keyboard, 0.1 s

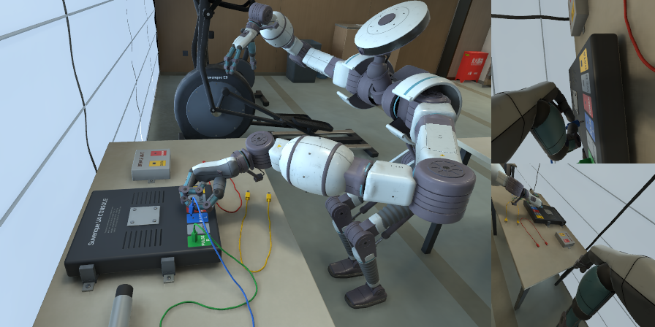R 2 345 1528, 0 100 0, -73 0 -68, 119, tips 21 -14 152, 30 130 154, 6 130 154. L -120 536 723, -37 51 -78, 92 8 -38, 0, tips 26 -43 134, 27 -69 136, 9 -56 79. Base. Camera 635, 2 48 88, 100 -5 0

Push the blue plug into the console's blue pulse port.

L> d1 f1 k2 e2 l4
